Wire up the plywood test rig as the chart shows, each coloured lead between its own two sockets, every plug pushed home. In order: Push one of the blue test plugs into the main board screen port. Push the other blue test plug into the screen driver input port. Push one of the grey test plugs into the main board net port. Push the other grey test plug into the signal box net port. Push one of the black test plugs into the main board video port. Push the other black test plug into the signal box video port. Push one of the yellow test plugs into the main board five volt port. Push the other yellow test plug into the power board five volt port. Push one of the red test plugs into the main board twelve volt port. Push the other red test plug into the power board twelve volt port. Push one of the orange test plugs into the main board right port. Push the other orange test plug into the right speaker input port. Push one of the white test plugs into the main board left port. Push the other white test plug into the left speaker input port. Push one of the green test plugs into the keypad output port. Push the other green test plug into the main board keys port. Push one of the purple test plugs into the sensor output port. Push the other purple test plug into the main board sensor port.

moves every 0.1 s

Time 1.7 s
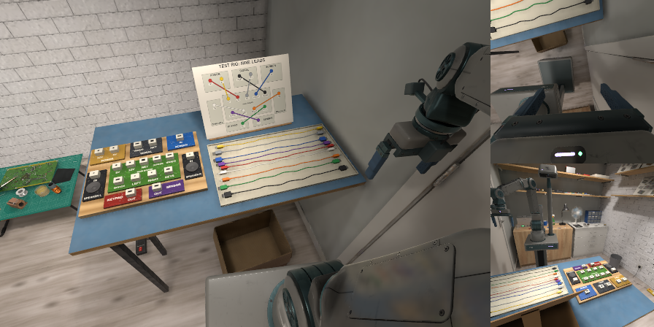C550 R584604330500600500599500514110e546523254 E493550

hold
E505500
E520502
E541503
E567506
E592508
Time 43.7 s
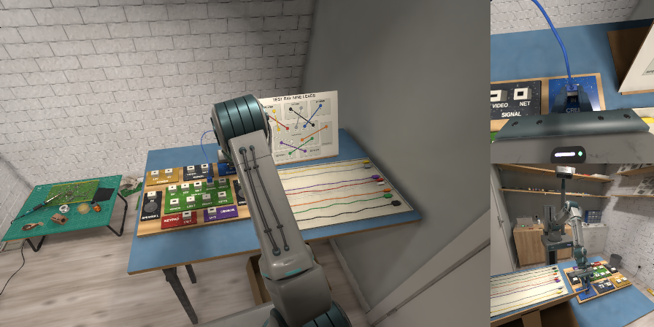C543 R483675441487581557598501521020e499565347 E484543

R500504500
R500502500
R500501500
hold
hold
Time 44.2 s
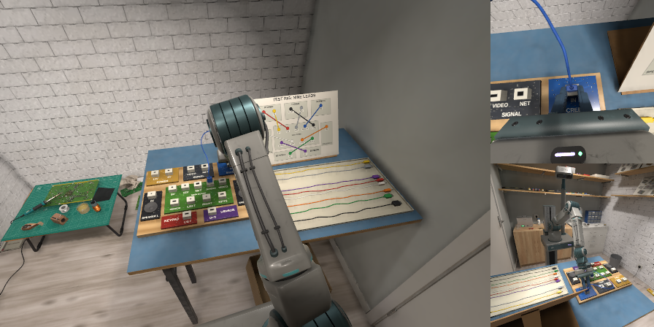C543 R484675441487582556598501521020e498565346 E484543

R500501500500500500510
hold
hold
hold
R500494498498501501500
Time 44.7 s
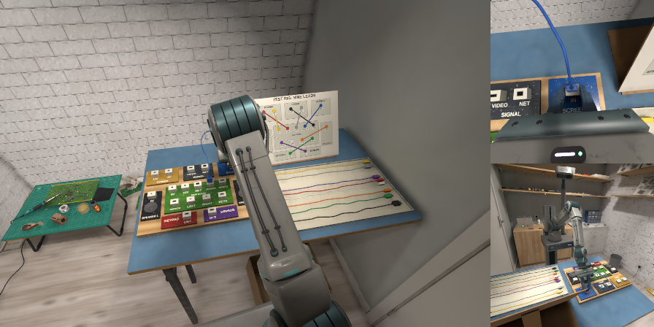C543 R484675441487582556598501521030e498565346 E484543

R500485495496503502500
R501473492493506504500e472493480
R504466488490509507500e476490478
R509466488488511508492
R513474489487511508500
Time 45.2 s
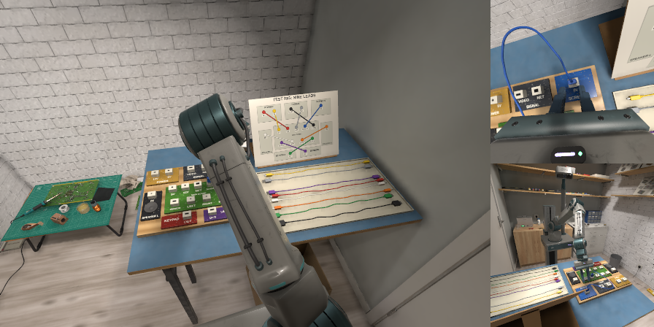C543 R486660436485589544599514506022e488561337 E484543

R516483491487511508500
R518489493487511509500
R519492493487511509500
R519493494487511509500
R518495494487511508500
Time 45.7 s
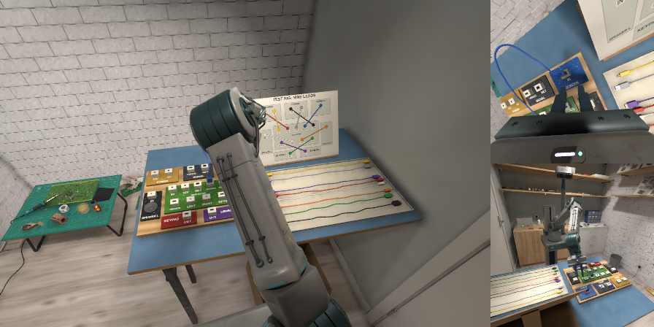C543 R495655432478594525594527481022e492560339 E484543

R518496495487511508500
R519498495487511509500
R519499495487511509500
R518500495488511509500
R516502495488511509500
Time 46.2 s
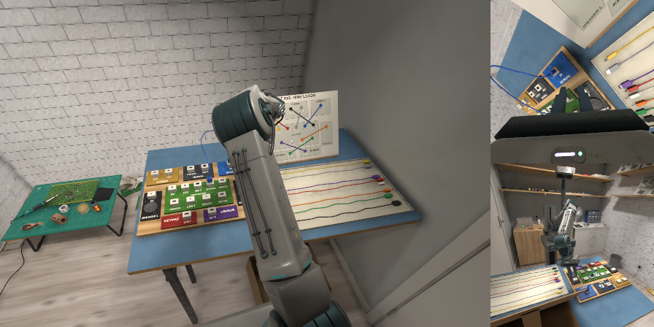C543 R505654429467594509583534456022e501563346 E484543

R516503495487511509500
R517504495487511509500
R516506495487510509500
R516507496487510508500
R515509496487511508500
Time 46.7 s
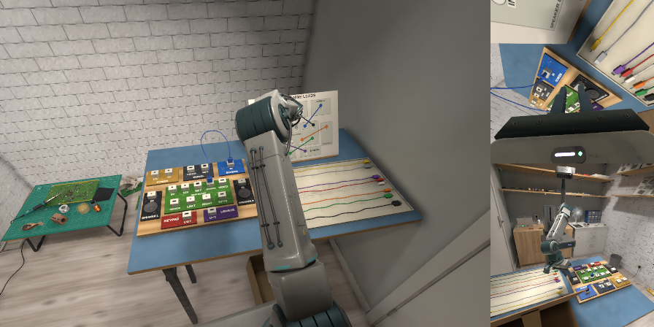C543 R513657427453588495567532433022e511570353 E484543

R515509496488511509500
R515509496488511509500e519519513
R515510497487511509500
R514511497487511509500
R514511497488511509500
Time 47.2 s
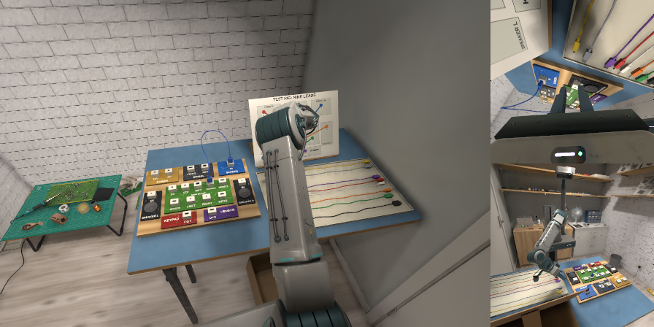C543 R521662425438577486548523415022e522580360 E484543

R514512497488511509500
R514513497487511509500
R514515497487511508500
R513518497487511508500
R509522497489510508500
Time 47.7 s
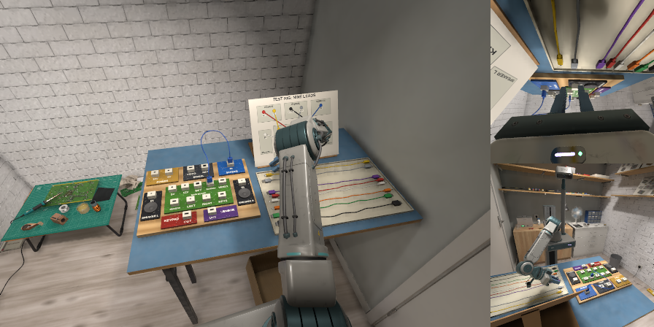C543 R528670424425564483527507404022e534591365 E484543

R506526498491508507500
R502525498494506505500
R498521499497503502500
R498514499498501501500
R498508500
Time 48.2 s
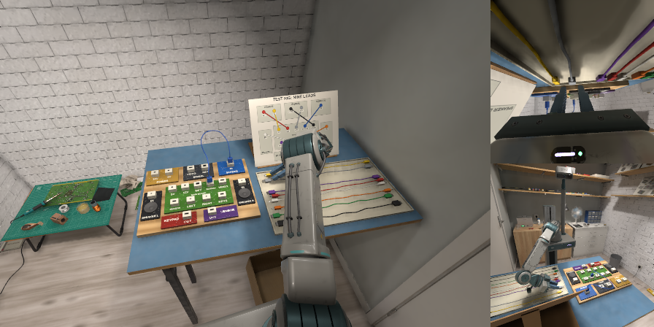C543 R529680423420557484520500402022e539601366 E484543

hold
R499501500
hold
R500500500
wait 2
R499501499
R497501499
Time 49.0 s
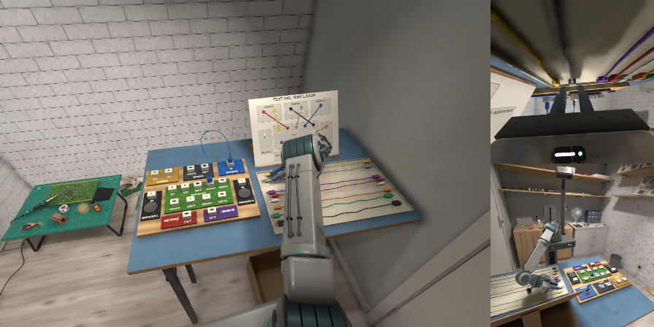C543 R528681423420557484520500402022e539602367 E484543

R495501499
R495502499
R495503498
R496503499
R496502499e494501501
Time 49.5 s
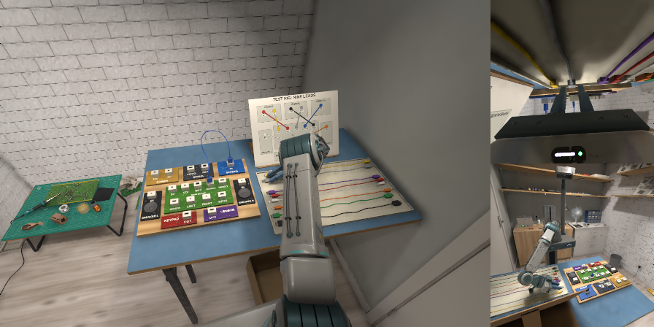C543 R526682422420557484520500402022e538602367 E484543

R496503499
R495504499
R496504499
R498504500
R499505500
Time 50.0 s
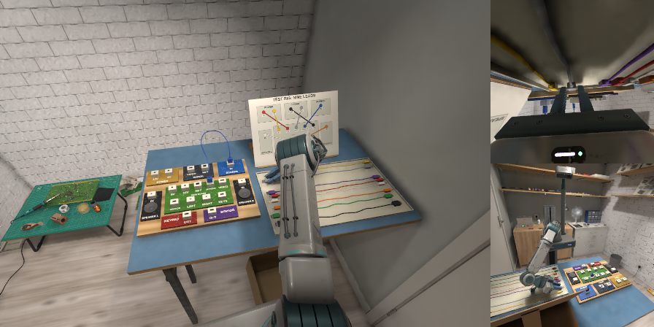C543 R524684422420557484520500402022e536603367 E484543

R500505500
R500505500
R500504500
R500500500
hold
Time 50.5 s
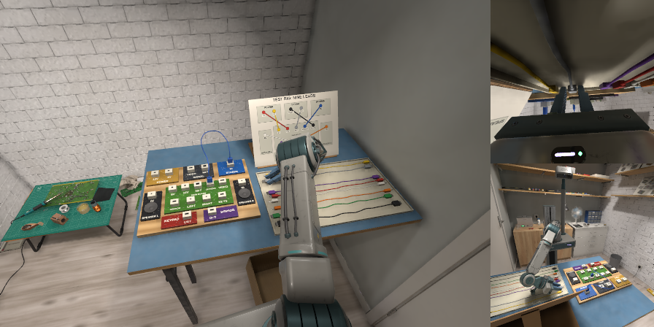C543 R524685422419557484520500402022e536604367 E484543

hold
hold
hold
hold
R500500499500500500478
hold
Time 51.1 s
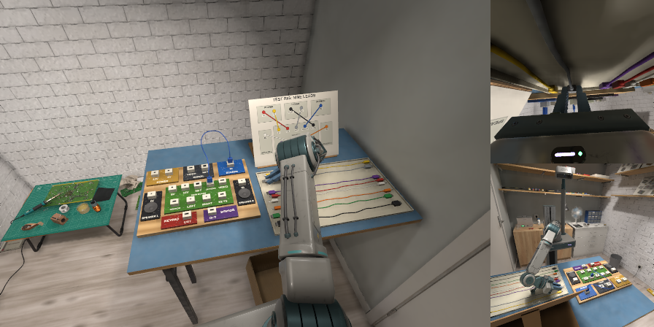C543 R524685422420557484520500402015e536604367 E484543

hold
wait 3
R500489500502498498500
R498478499505496496500
R493470496509493494500
R488470492511490492500
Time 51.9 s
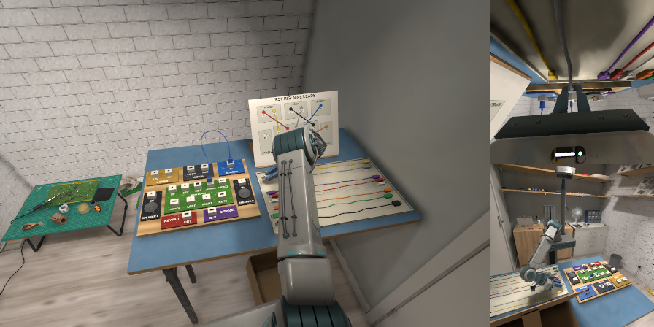C543 R523678421423562484525506403015e532595366 E484543

R484473491512488491500
R481478490513488491500
R480482489513489491500
R480483489513489491500e468468481
R480483489512489491500e469471480
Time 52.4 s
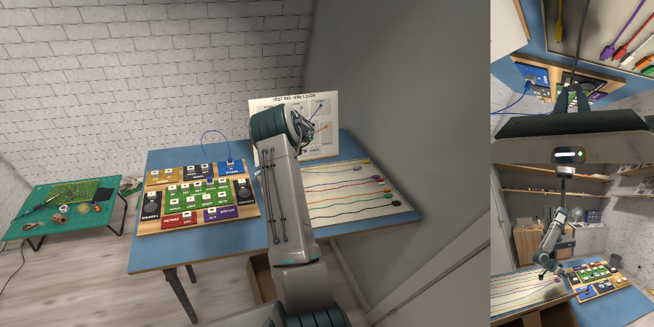C543 R513667416437577486546522414015e516575357 E484543

R480484490512488491500
R481484490513488491500
R480484490513489491500
R479485491513489491500
R478486492513489491500
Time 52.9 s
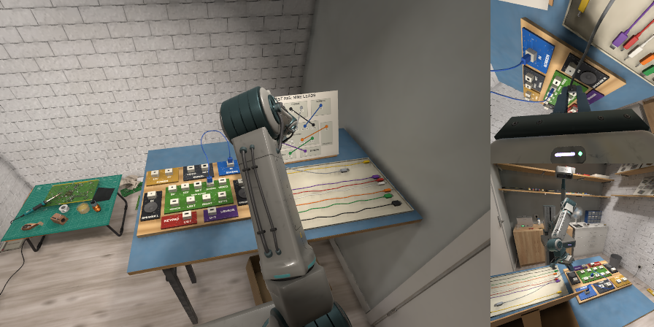C543 R502658410453588495567532432015e504560344 E484543

R477488493513489491500
R476489492512489491500
R476491493512489491500
R475492494513489491500e480485473
R474494494513489491500
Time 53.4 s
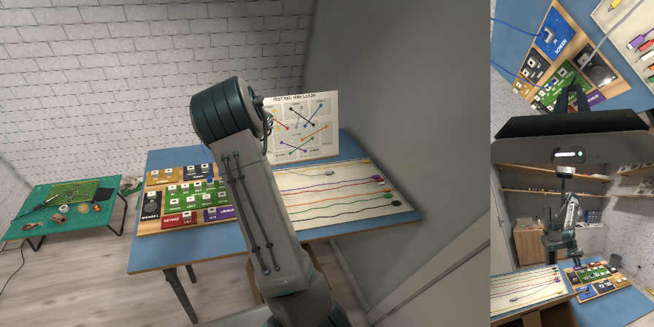C543 R490653407467594508583533455015e494550330 E484543

R473495494513489491500
R473497495513489491500
R473498496513489491500
R471499497513489491500
R471500497513489491500
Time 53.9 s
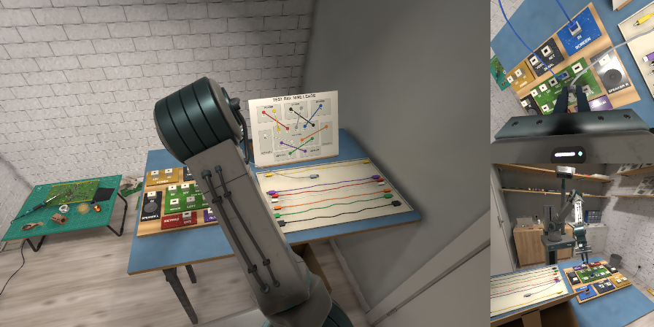C543 R476652404479594525595526481015e486546317 E484543

R471501497513489491500
R471501496513489491500
R471502497513489492500
R471505498513489492500
R474513501513489491500
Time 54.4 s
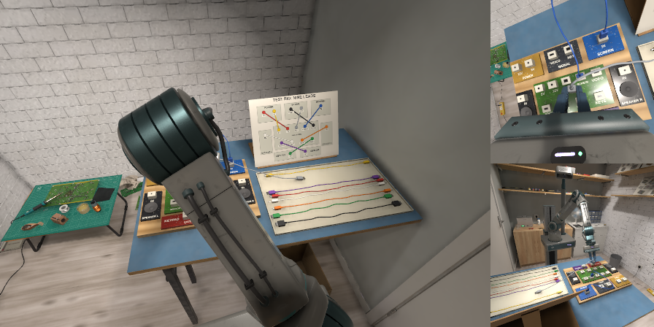C543 R460653402486589544599513505015e478546309 E484543

R477521504513489491500
R484529510510491493500
R491532514507494496500
R496527514504497498500
R498518511
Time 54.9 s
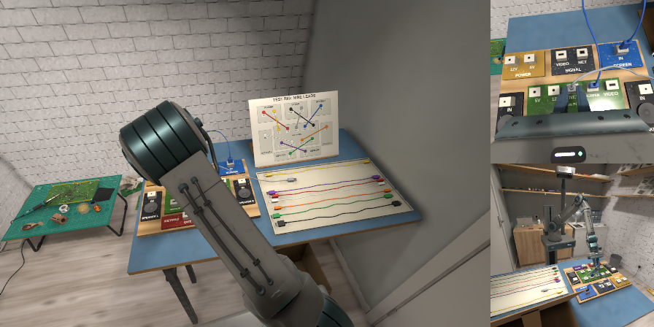C543 R453667407489582556598500520015e474554317 E484543

R499509506
R499504503
R500501501
hold
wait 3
R501501500
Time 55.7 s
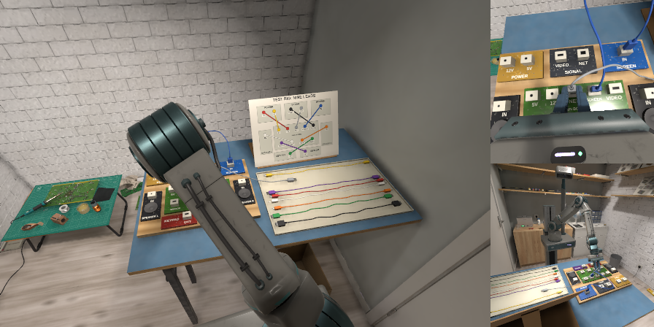C543 R452670409489582556598500520015e474556320 E484543

R501503499499499500500
R501505499
R501505499499500500500
R501505500499500500500
R500505500
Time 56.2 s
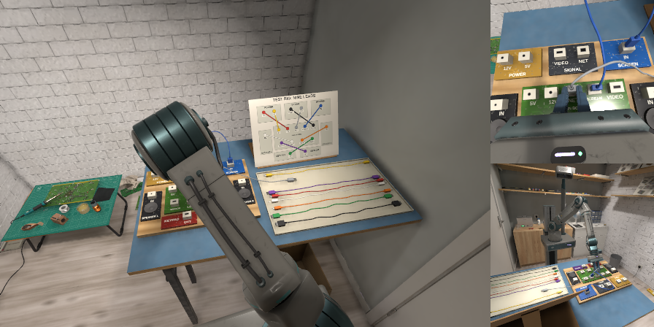C543 R453672409488583555598500520015e475557322 E484543

R500505500
R500505499
R501506500
R501508500
R501508500
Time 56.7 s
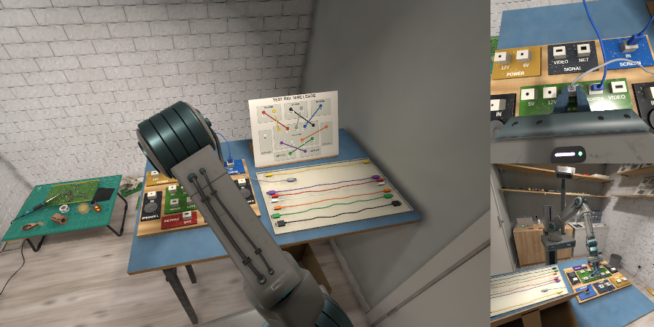C543 R452674409488582555598500520015e476557324 E484543

R501508500
R500510500
R500511500
R500511500
R501509499
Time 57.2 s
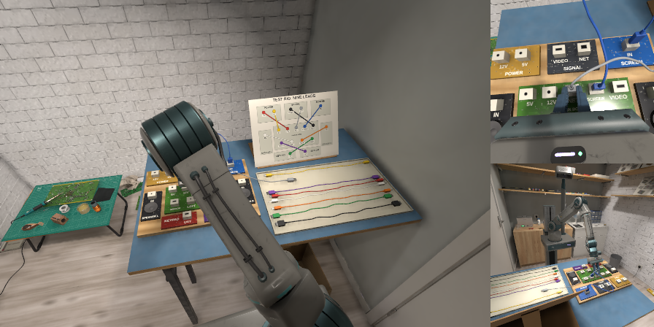C543 R452675409488582556598500520015e476558325 E484543

hold
R501507500
R501505500
R501503500
R501502500
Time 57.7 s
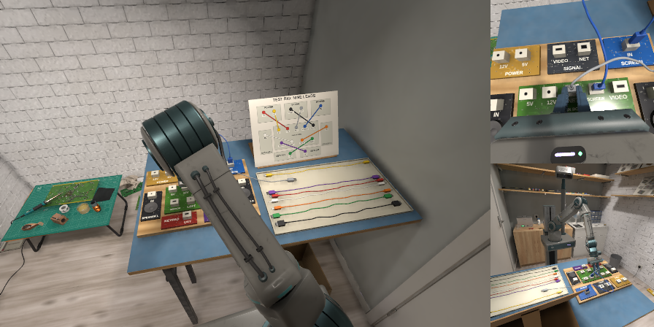C543 R452675409488582556598501521015e477558325 E484543

hold
hold
R500500500500500500500
hold
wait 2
R500500500500500500510
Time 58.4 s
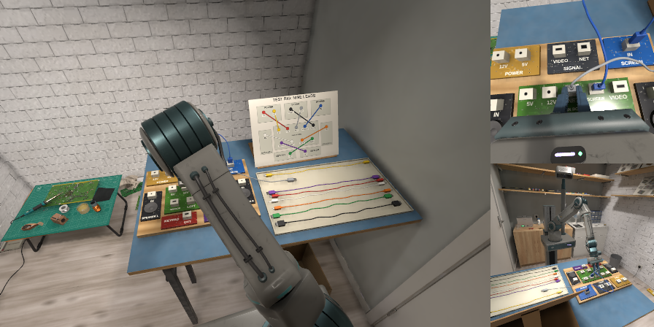C543 R452675409488582556598501521020e476558325 E484543

hold
hold
hold
R501496499
R502487496498499499500
R504476492497498497497
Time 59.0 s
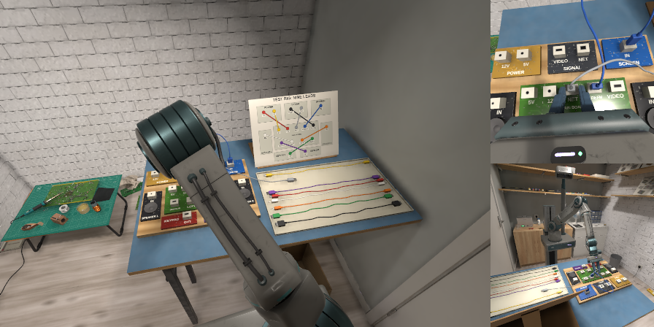C543 R453672408488583554598500522024e476557322 E484543

R507464490496496495500
R513461491495494492500
R522470496492492490500
R528483501491490488500
R532492505490489487500
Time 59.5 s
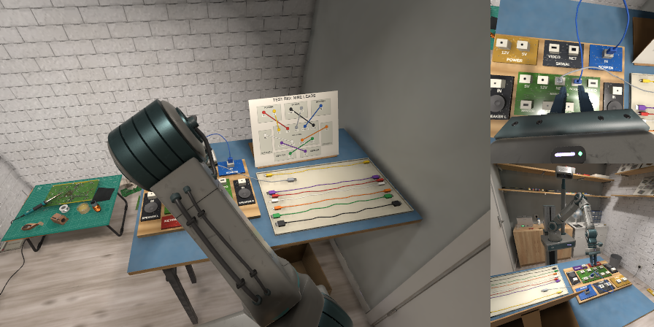C543 R463658405496590542592487536022e474551311 E484543

R532495505490489487500
R531496505491490487500
R530496505491490487500
R531496506491489487500
R531496506490489487500
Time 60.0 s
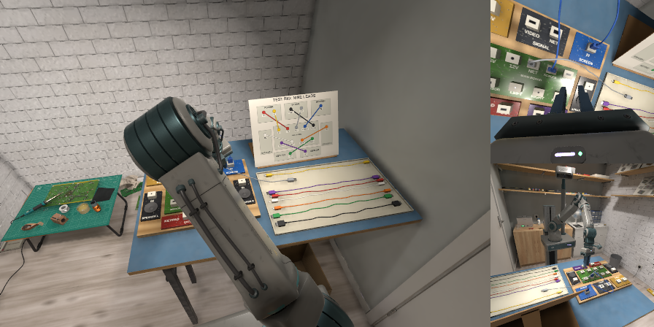C543 R479655408511596528579475557022e476552317 E484543

R531497506490490487500e499510513
R531499505491490487500e498511513
R531500505491489487500e499511513
R531501506491489487500
R531501507491490487500
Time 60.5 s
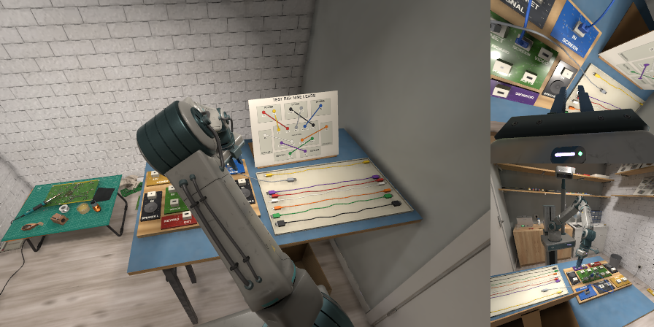C543 R495655411529594515559470575022e476558324 E484543

R531502506490490487500
R531503506490489487500
R531505506491489487500
R530506506491489487500
R530507506491490487500
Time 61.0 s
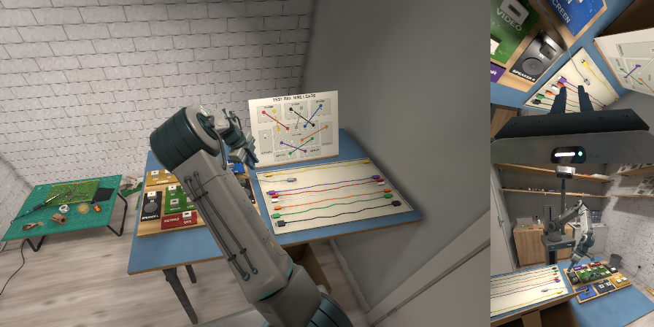C543 R510657415547588508538472588022e477565332 E484543

R529508507491490487500
R529509507491489487500e496521513
R529509507491489488500e496521512
R529510507491489488500
R529510507491489487500
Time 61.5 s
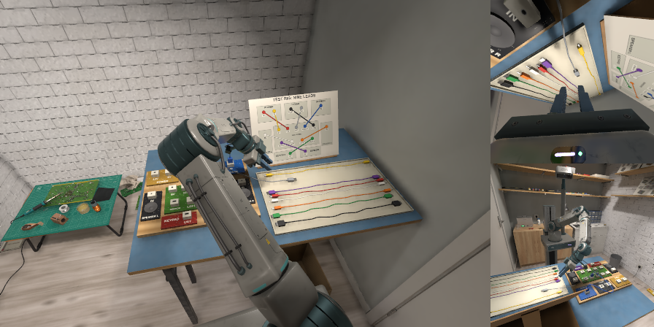C543 R527662419566575505512483598022e475575339 E484543

R529511507491489487500
R528512507491490487500
R528514507492490488500
R526519507493491489500
R522523506494493491500
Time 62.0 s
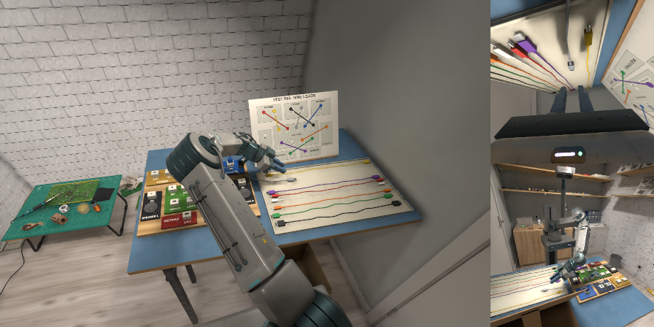C543 R541670423580560508492497600022e475587345 E484543

R515526504496495495500
R510526502498497498500
R506522500
R503517501
R501509500
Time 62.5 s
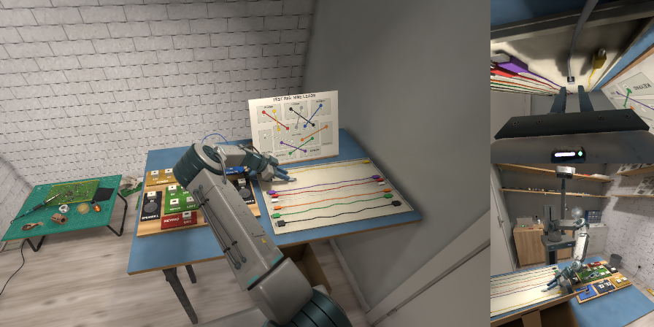C543 R546681424581558509489500599022e475598349 E484543

R501504499
R500501500
R500501500
hold
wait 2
R501500500
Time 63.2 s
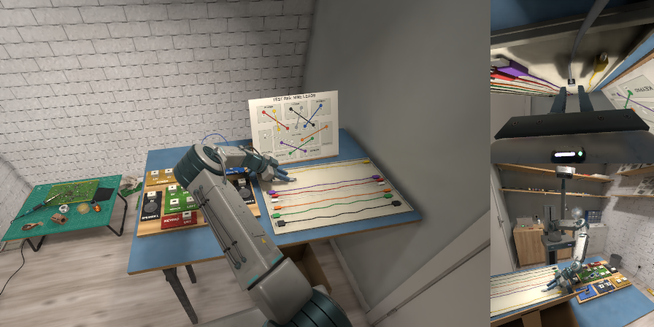C543 R546682423581558509489500599022e475598349 E484543

R503500500
R505501500
R505501500500501499500
R505502500
R505502500
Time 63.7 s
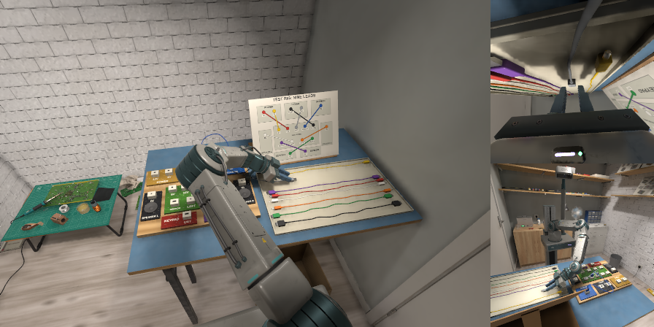C543 R548683423582557508490500599022e476599350 E484543

R505503500
R505503500
R504503501
R503504501
R502505500
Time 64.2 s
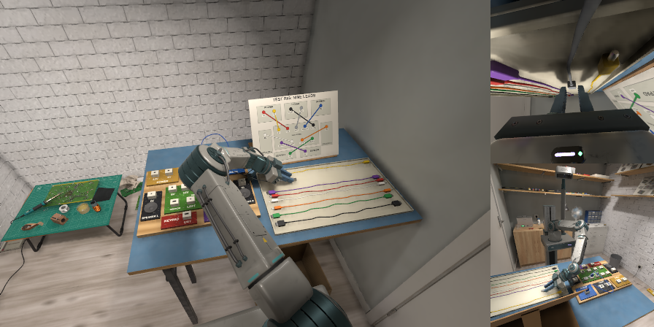C543 R550684424582557508490500599022e477600351 E484543

R501505500e498506500
R501504500
R500505500
R500504500
R500503500
